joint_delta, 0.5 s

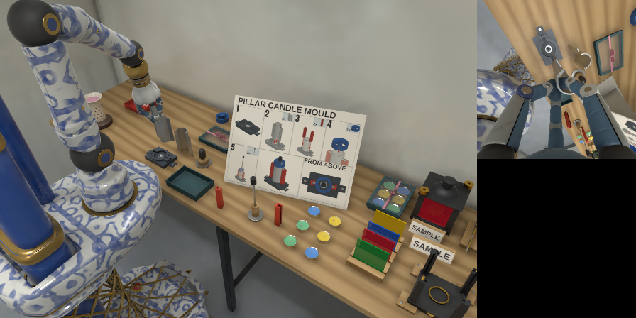R joints -4 -7 15 137 1 42 71, 344 96 206, 14 2 -99, 60 -79 6, 0, tips 0 -6 146, 10 4 147, -4 1 144. Torso joints 518. Base. Camera -268 -789 885, 58 50 -65, 62 -79 -5

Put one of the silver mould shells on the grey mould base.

R465610558545420351659500t500510494i487490491m510496494 B500500500
